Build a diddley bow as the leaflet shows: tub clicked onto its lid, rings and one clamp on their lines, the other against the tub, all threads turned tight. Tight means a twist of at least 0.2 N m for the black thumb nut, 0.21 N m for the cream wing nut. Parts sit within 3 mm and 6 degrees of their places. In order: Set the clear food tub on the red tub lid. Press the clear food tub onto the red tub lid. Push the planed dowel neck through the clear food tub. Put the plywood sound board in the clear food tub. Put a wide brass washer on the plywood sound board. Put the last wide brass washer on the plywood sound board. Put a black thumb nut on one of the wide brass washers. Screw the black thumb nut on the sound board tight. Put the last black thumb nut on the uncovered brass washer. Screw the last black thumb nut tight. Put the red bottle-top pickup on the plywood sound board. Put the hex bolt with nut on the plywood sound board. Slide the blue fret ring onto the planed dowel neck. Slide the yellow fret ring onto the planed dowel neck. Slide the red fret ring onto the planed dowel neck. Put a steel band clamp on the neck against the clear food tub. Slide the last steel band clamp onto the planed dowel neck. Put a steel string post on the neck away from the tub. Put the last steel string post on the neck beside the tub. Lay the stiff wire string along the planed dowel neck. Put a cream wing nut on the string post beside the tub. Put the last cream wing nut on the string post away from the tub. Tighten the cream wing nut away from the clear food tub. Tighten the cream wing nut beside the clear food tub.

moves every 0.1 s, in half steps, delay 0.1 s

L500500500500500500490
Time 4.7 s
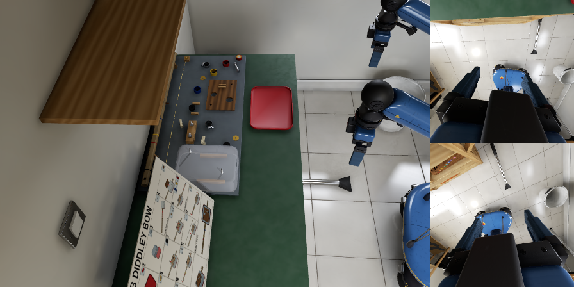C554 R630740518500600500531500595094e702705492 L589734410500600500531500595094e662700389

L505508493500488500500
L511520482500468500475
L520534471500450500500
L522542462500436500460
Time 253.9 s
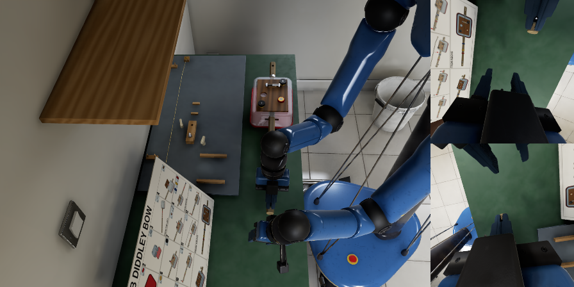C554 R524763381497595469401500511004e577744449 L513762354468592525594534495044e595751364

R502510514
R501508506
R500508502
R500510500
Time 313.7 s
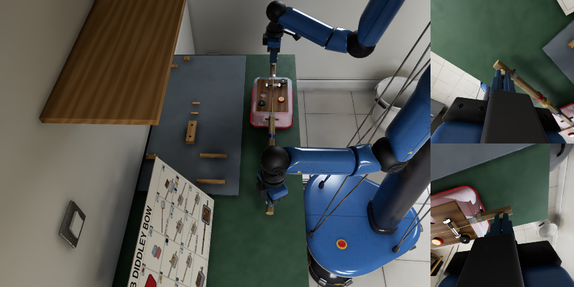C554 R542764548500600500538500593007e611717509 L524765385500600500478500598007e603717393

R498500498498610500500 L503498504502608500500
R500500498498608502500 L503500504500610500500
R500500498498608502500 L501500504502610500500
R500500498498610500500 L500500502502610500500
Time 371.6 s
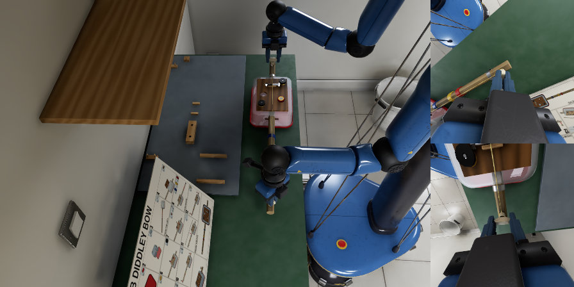C554 R541765548500600500400500504032e611717509 L525765386500600500425500434007e604717393

R500498500
R500498500498524500500 L502500502500518500500
R500498500498566498500 L502500502500552500500
R500500500498596498500 L502500502500574500500
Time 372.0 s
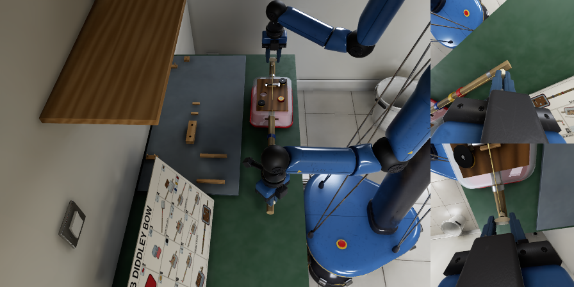C554 R541764548500600500402500519032e610716509 L525765386500600500418500443007e604717393

R500500500500606500500 L500500500500580500500
R500500498500606500500 L500500502500582500500
R500500500500606500500 L500500502500582500500
R498500500500606500500 L500500502500582500500
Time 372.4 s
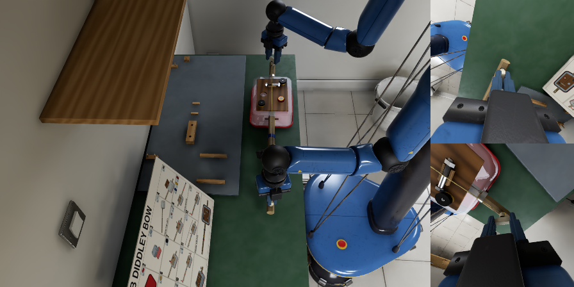C554 R541764548500600500445500584032e610716509 L525765386499600499400499501007e604717393

R500500500500606500500 L500498500500582500500
R500500500500606500500 L500498500500582500500
R500500500498608500500 L500500500500582500500
R500500500500608500500 L500500500500582500500
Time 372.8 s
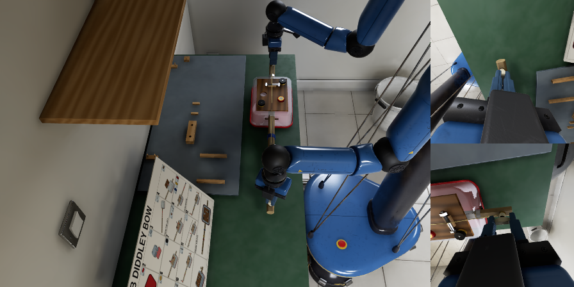C554 R541765548500600500523500597032e610716509 L525765386499600500420500560007e604717393

R500500500500606500500 L500500502500582500500
R500500500500606500500 L500500502500582500500
R500500500500606500500 L500500502500582500500
R500500500500606500500 L500498500500582498500
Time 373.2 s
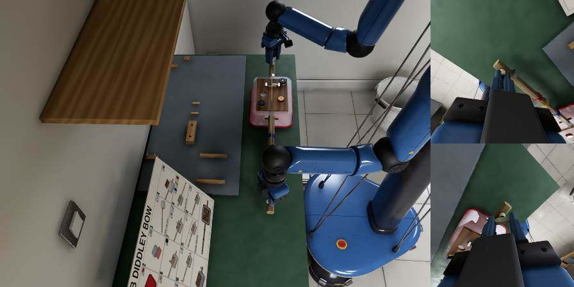C554 R541764548500600500587500550032e610716509 L525765386499600500470500595007e604717393

R500500502500606500500 L500498500500582498500
R500500502500608500500 L500500500502582500500
R500500500500608502500 L500500500502582500500
R502500500500606502500 L500500502500582500500
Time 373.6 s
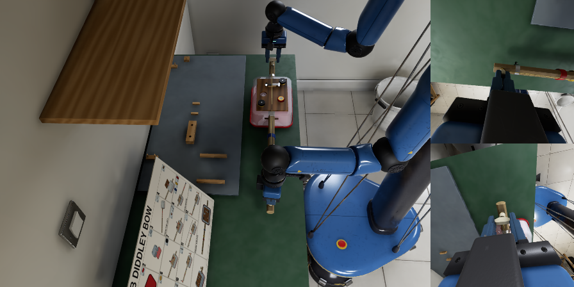C554 R541765548500600500596500471032e610716509 L525765386500600501532500595007e604717393

R502500500500606500500 L500500502500582500500
R500500500500582500500 L502500502500564500500
R500500500500540500500 L502498500500530500500
L500498500502508500500
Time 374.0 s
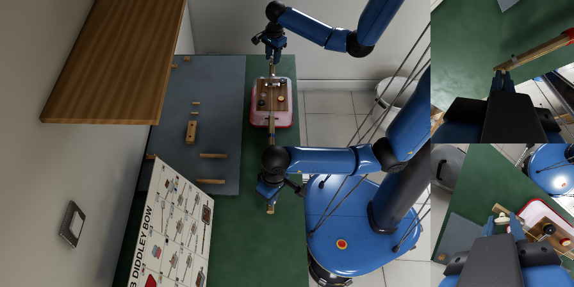C554 R541765548500600501560501420032e610716509 L525765386500600500573500568007e604717393

hold
hold
R500498500500500500512 L502500502500500500537
hold
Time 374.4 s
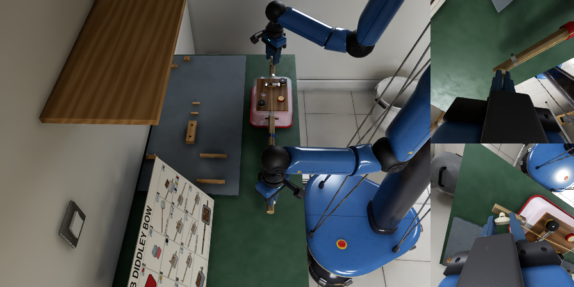C554 R541765548500600501556501417032e610717509 L525765386500600500576500566007e604717393

hold
hold
L500498500
hold
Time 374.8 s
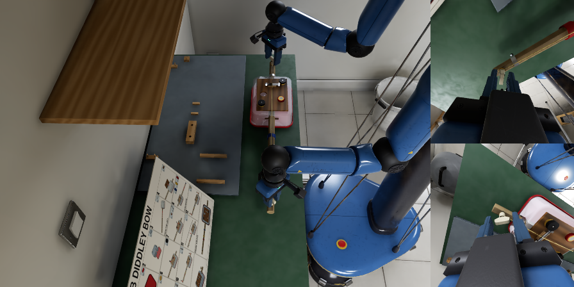C554 R541765548500600501556501417044e610716509 L525765386500600500576500565038e604717393

hold
hold
L500500500
R500500500498470500500 L500500500500480500500
R502500500498424500500 L500500500500448500500
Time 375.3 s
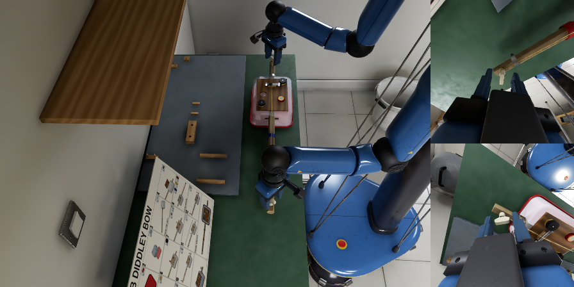C554 R541765548500600500564500423044e610716509 L525765386500600500571500570044e604717393

R502500498498396500500 L500500500498430500500
R500500498500388500500 L502500500498426500500
R500498500500388500500 L502500500500426500500
R500498500500388500500 L500500498500426500500
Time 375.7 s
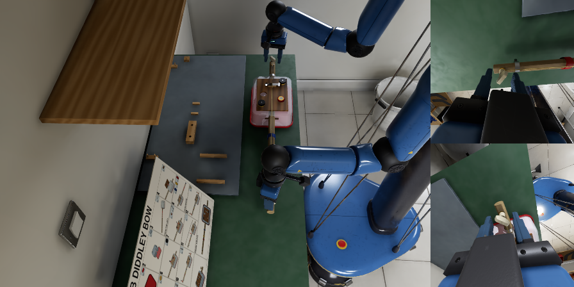C554 R541765548500600500599500484044e610716509 L525765386500600500531500595044e604717393

R500500500500388500500 L500500498500426500500
R500500500500388500500 L500500500500426500500
R500500500500388500500 L500500502500426500500
R500500500500388500500 L500500500500426500500
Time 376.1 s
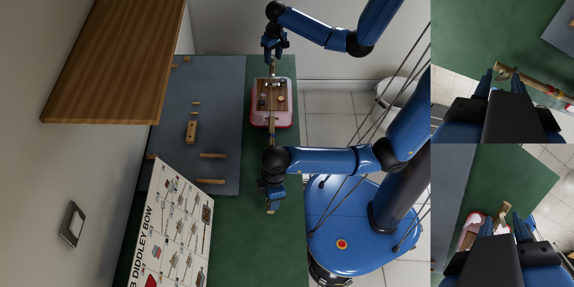C554 R541765548500600500570500572044e610716509 L525765386500600500468500595044e604717393

R500500500502388500500 L500498500500426500500
R500498500500388500500 L500498500500426500500
R500498500500388500500 L500500500500426500500
R500500500500388500500 L500500500500426500500
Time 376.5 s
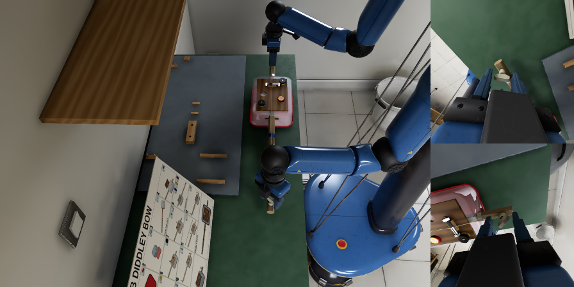C554 R541764548500600500502500600044e610716509 L525765386500600500426500568044e604717393

R500500500500390500500 L500500500500426502500
R500500500500388500500 L502500500500426502500
R502500500500388500500 L502500500500426500500
R502500500500388500500 L500498500500426500500
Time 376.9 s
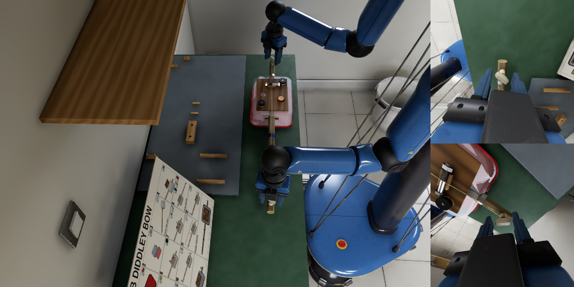C554 R541765548500600500419500559044e610716509 L525765386500600500401500510044e604717393

R500498500500388500500 L500498500500426500500
R500498500500388500500 L500500500500426500500
R500500500500388500500 L500500500500426500500
R500500500500388500500 L500500500500426500500
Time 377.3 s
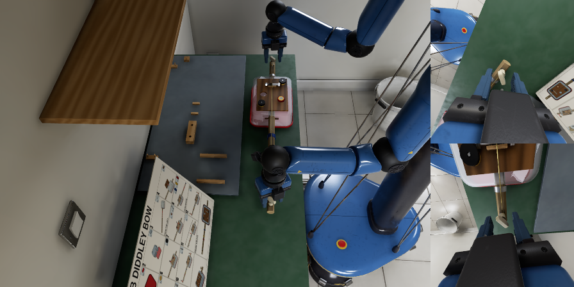C554 R541765548500600500403500478044e610716509 L525765386500600500411500455044e604717393

R500500500500418502500 L500500500500446500500
R500500500500464502500 L500500500500476500500
R500500500500492500500
hold
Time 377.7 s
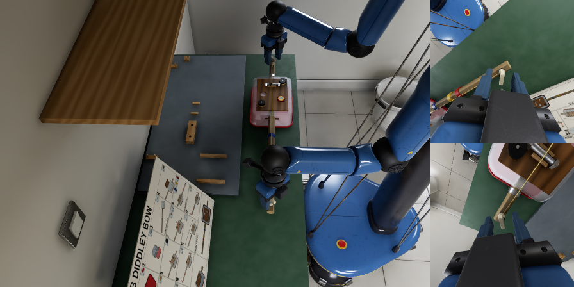C554 R541765548499600500418499443044e611717509 L525765386500600500425500434044e604717393

hold
R502498502 L500498500
R502498502500500498460 L500498502500500500460
R502500502500500498460 L500498502500500500460
R500500502500500500460 L502498500500500500460
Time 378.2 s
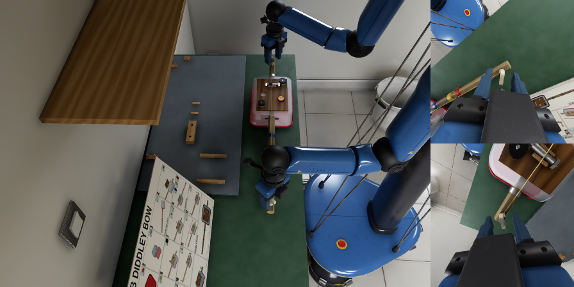C554 R542765548500600500418500443044e610716509 L525765386500600500425500434044e604717393

hold
R500498500500500500460 L500500500500500500465
hold
hold
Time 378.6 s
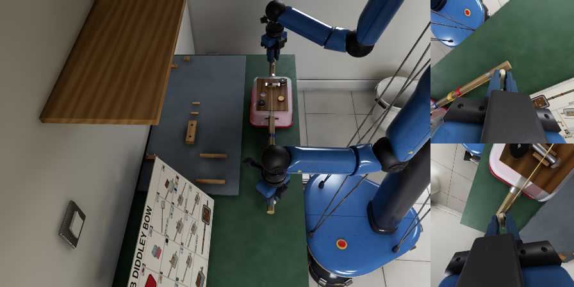C554 R542765549500600500418500443011e610716510 L525765386500600500425500434008e604717393

hold
hold
L500500500500522500500
L500500500500556500500
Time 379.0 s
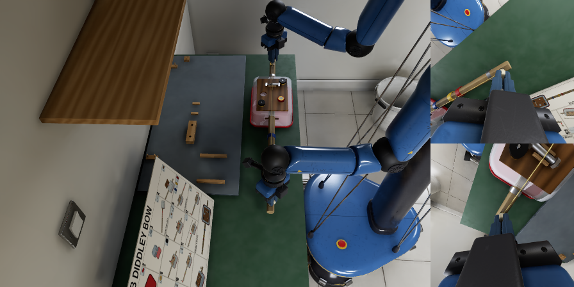C554 R542764549500600500418500443007e610716510 L525765386500600500423500436007e604717393

L500500500500574500500
L500500500500580500500
L500500500500582500500
L502500500500580500500
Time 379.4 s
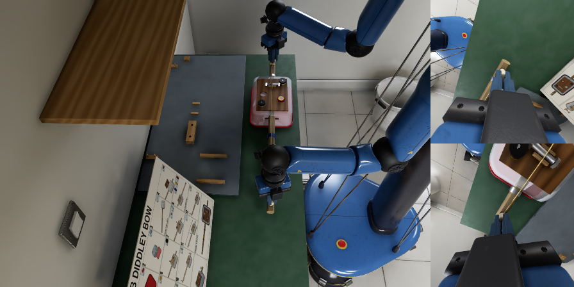C554 R542764549500600500418500443007e610716510 L525765386500600500400500495007e604717393

L502500500500558500500
R500500500 L500500500500526500500
hold
hold
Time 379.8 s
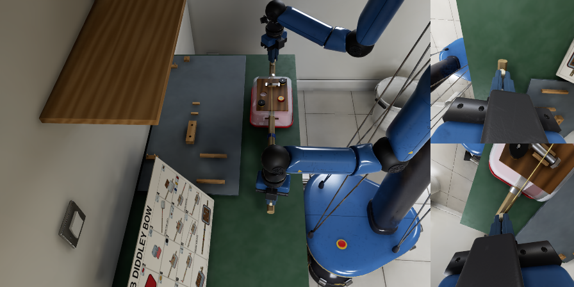C554 R541765549500600500418500443007e610716510 L525765386500600500402500521007e604717393

R500500500502540500500 L500500500500540500500
R500500500502580500500 L500500500500580500500
R500500500500592502500 L500500500500592500500
R500502500500594502500 L500500500500594500500
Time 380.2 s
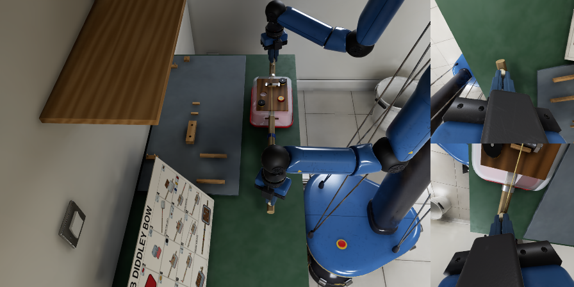C554 R541765549500600500401500487007e610716509 L525765386500600500423500564007e604717393

R500502500500594500500 L500500500500594498500
R500500500500588500500 L500500500500588498500
R500500500500554500500 L500502500500554500500
R500500500500514500500 L500502500500514500500
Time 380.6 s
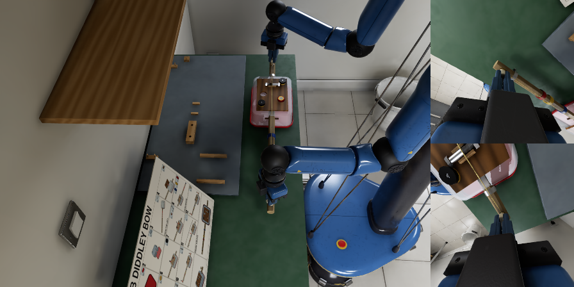C554 R541765549500600500411500545007e610716509 L525765386500600500471500596007e604717393

R500502500500478500500 L502500500500478500500
R500502500500456500500 L502500500500456500500
R500500500500466500500 L500500500500466500500
R500500502500484500500 L500500500500486500500
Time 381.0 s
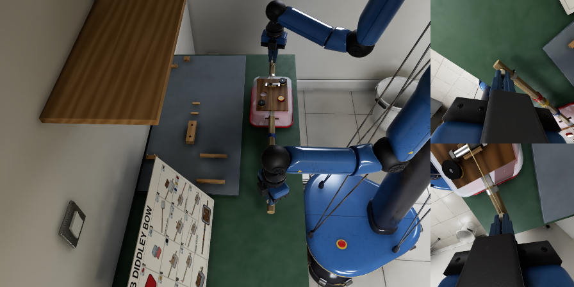C554 R541765549500600500403500525007e610716509 L525765386500600500452500588007e604717393

R501502506 L499502496
R501502508 L499502492
R501502508 L499502492
L499502492
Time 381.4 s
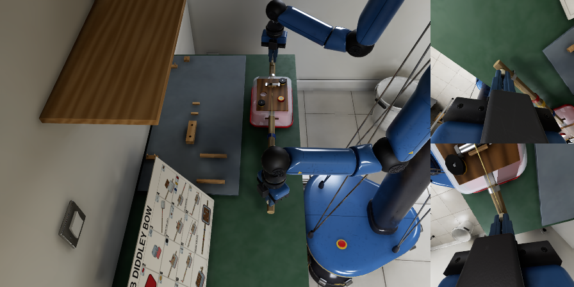C554 R542765549500600499403500523007e610716510 L525765386500600502451499587007e604717393

hold
hold
R500504512506548497500 L498502488494546499500
R501504516506598497500 L498504484494594501500
R501504516506614497500 L498504484494612501500
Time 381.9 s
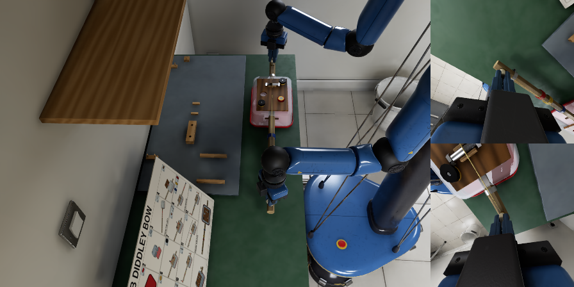C554 R541765549501600498411501546007e610716510 L525765386500600501473499596007e604717393

R501504516508616497500 L498504484492614501500
R501504516506618497500 L497504482494614503500
R502504516504614497500 L498504484494610503500
R502504514503592495500 L498504486494590503500
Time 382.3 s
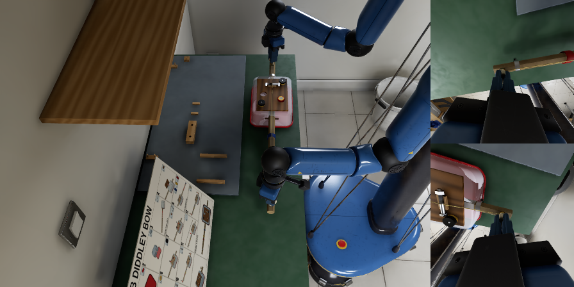C554 R541765549500600498486502599007e610716510 L525765386500600502563499578007e604717393

R502504510503570495500 L496504488494570503500
R501504508503560495500 L496504490495560505500
R501504506501556496500 L497504492497554505500
R501504506501544496500 L499504492497542505500
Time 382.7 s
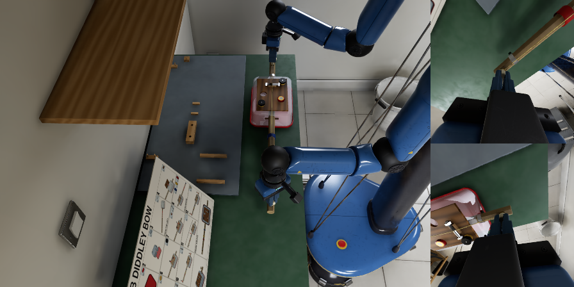C554 R541765549500600499531501595007e610716510 L525765386500600501591500542007e604717393

R501504506501530496500 L499504492499528504500
R501504506499522496500 L497504492498522502500
R501504506499522496500 L497504492498522502500
R501504506499522496500 L499504492498522502500
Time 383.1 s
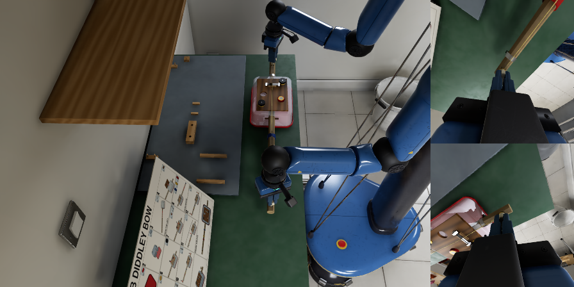C554 R541765549500600499547501588007e610716510 L525765386500600501597500526007e604717393

R501504506499522496500 L499504492499522504500
R501504506500522498500 L499504492499522504500
R501504506500522498500 L499504492498520502500
R501504506497522496500 L499504492498520502500
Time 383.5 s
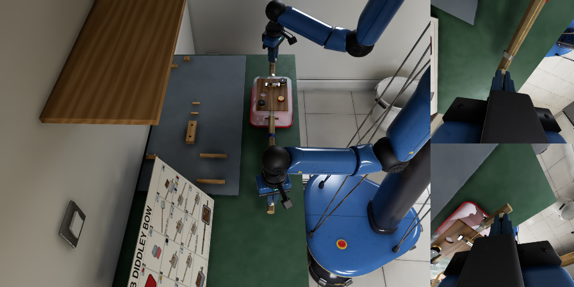C554 R541765549500600500559500581007e610716510 L525765386499600501599500512007e604717393

R501504506497522496500 L499504492498522502500
R501504506499522496500 L497504492498522502500
R501504506500522498500 L497504492498522502500
R501504506498522498500 L499504492498522502500
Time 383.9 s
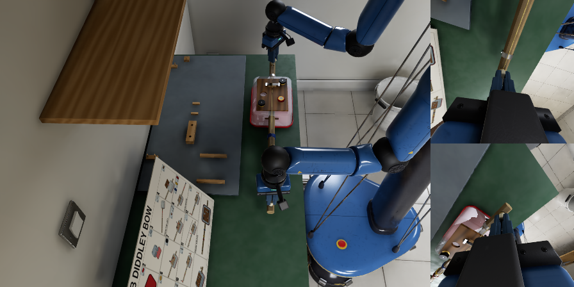C554 R541765549500600499569500572007e610716510 L525765386500600501600500499007e604717393

R499504506498522498500 L499504492498522502500
R499504506500522498500 L499504492498522502500
R499504506500524498500 L499504492498522502500
R499504506498524498500 L499504492498522502500
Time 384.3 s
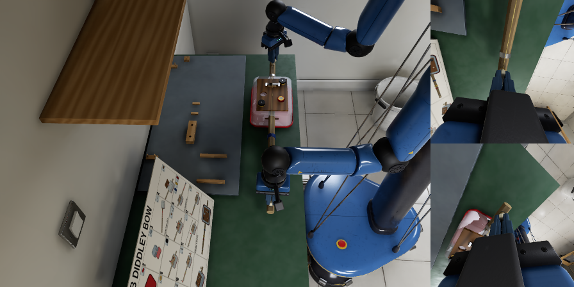C554 R541765549500600499579501562007e610716510 L525765386499600501599501485007e604717393

R499504506498522498500 L499504494498522502500
R498500500500494500500 L498500500500494500500
hold
hold
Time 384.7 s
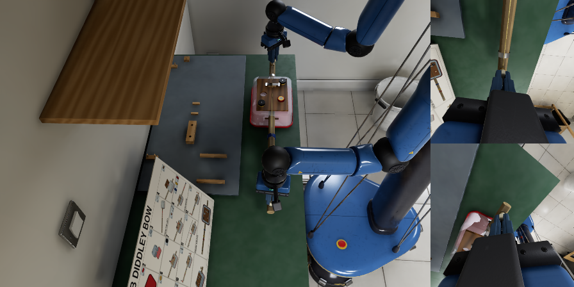C554 R541765549500600499580500560007e610716510 L525765386500600501599501483007e604717393

hold
hold
R502502500500506500500 L500502500498506500500
R502504498502516500500 L500504500498516500500
R500502498502522500500 L502504500498522498500
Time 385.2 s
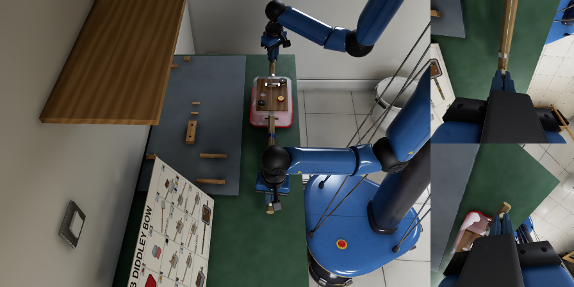C554 R542765549500600499581500558007e610716510 L525765386499600501598501481007e604717393

R500502498500522500500 L502504500498524498500
R498504500500516500500
L502504500498510500500
hold
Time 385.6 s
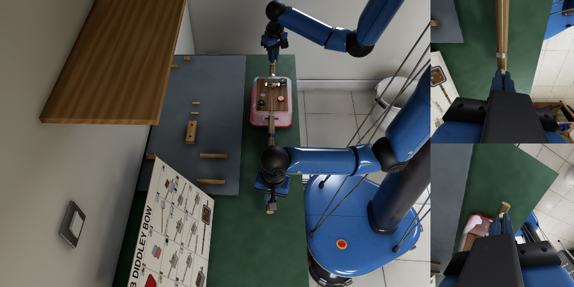C554 R542765549500600500587500549007e610716510 L525765386500600501596500472007e603717393

hold
R500504498500512500500 L502504500498512498500
R498506498500522500500 L502506500496522499500
R498506498500526500500 L502506500496526499500
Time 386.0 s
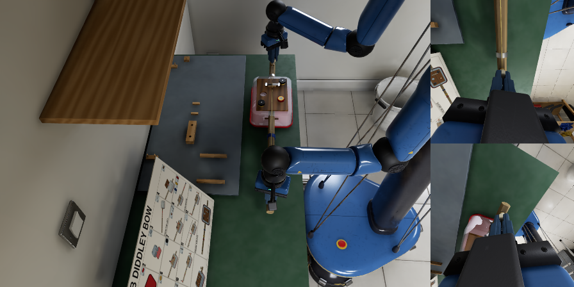C554 R542765549500600500589500545007e610716510 L525765386500600501594501467007e604717393

R500506498502524500500 L502506500496524499500
L502506500496518499500
R498506498500508500500
hold
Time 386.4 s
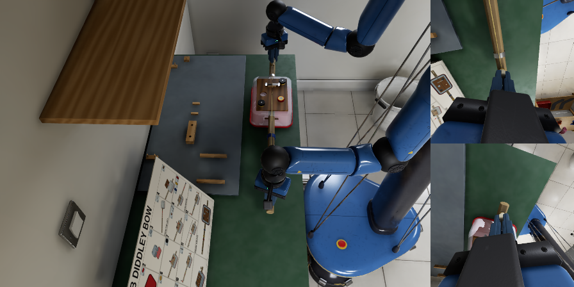C554 R542765549500600500593500536007e610716509 L525765386500600500590500457007e604717393

hold
R498500500500500500500
hold
hold
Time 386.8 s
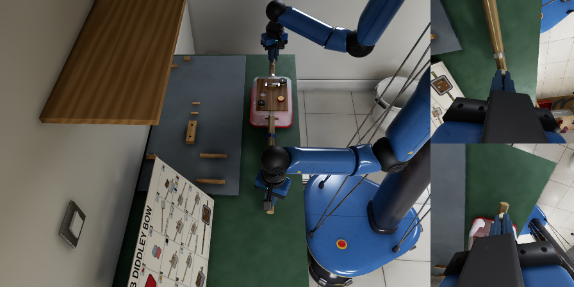C554 R541764549500600500594500535007e610716509 L525765386500600500590500456007e604717393

hold
R500500500500500500500
hold
hold
hold
R500500500
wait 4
R500500500500500500517
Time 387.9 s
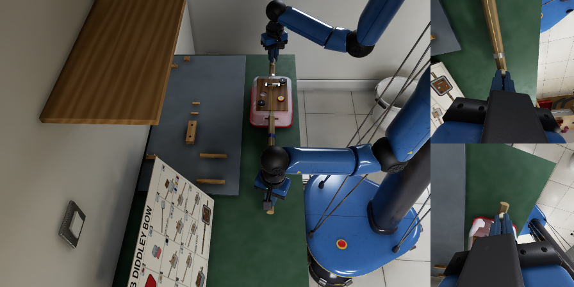C554 R541764549500600500593500536007e610716509 L525766386500600500590500455007e604717393

hold
hold
hold
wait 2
R500490498500502500500
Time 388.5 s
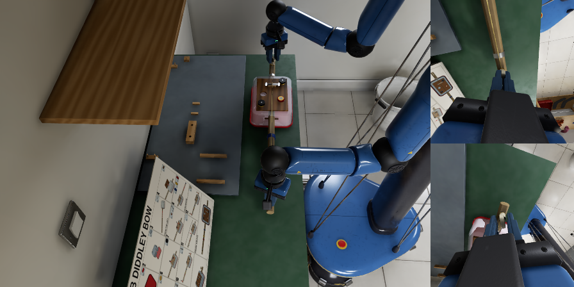C554 R541764549500600500593500536024e610716509 L525766386500600500589500455007e604717393

R501468494
R503458477503484504500
R505468443507456509500
R509482416510434513500
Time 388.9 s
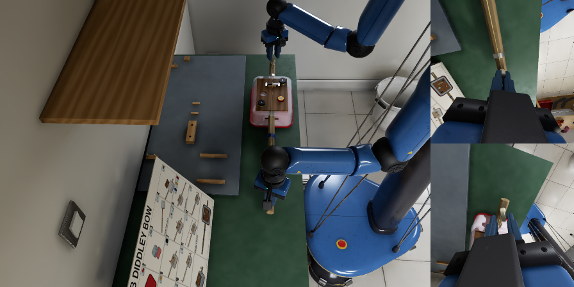C554 R541759546498600501592501540024e611717509 L525766386500600500589500455007e604717393

R511488403512424514500
R510492399512422514500
R510494399510420515500
R508494408510426515500
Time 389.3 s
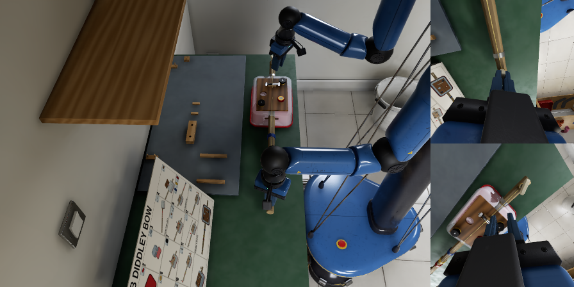C554 R544755523484599506551503586024e630718500 L525766386500600500589500455007e604717393

R508494420508436513500
R505496443506456509500
R502498473501480504500
hold
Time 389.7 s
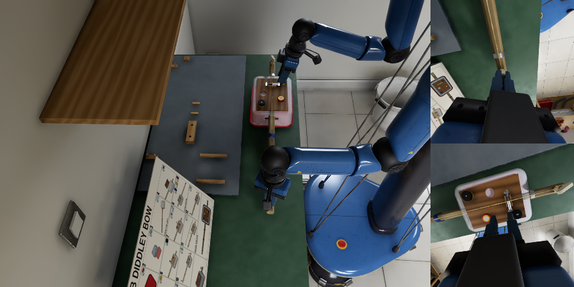C554 R545754508474597504512499599024e638717501 L525766386500600500589500455007e604717393

hold
R500502500500500500500
hold
hold
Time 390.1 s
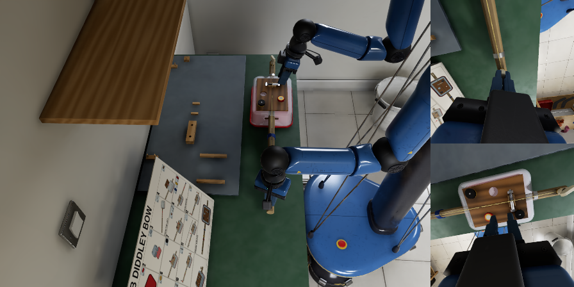C554 R545754508474597503511500599024e638717501 L525766386501600500589500455007e604717393

hold
R498526502500500500485
R498552502500498500476
R500558502
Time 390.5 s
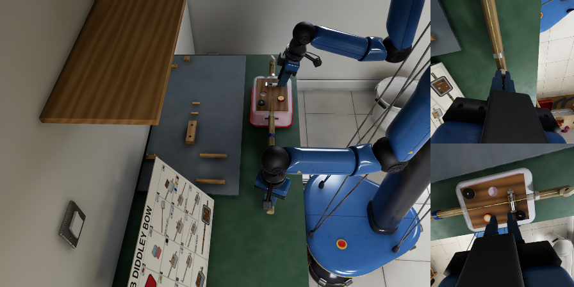C554 R545760508474597503511500599024e639717500 L525766386500600500589500455007e604717393

R500550502
R500530502
hold
hold
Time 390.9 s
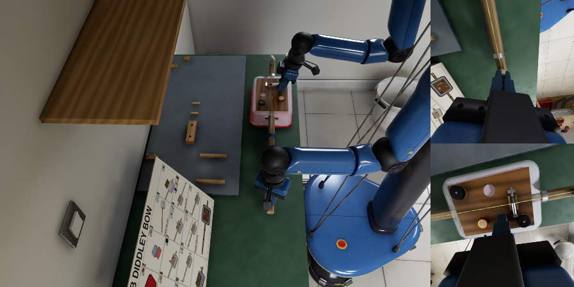C554 R545767508474597503510500599000e640717500 L525766386500600500589500455007e604717393

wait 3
R500502500
R500504500
R498506500
R498506500
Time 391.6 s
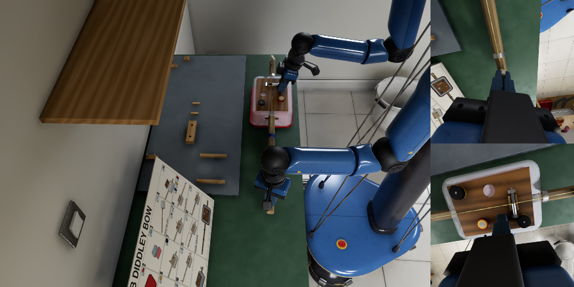C554 R545768508474597503510500599000e640717500 L525766386500600500589500455007e604717393

R498508500
hold
hold
hold
L496504503
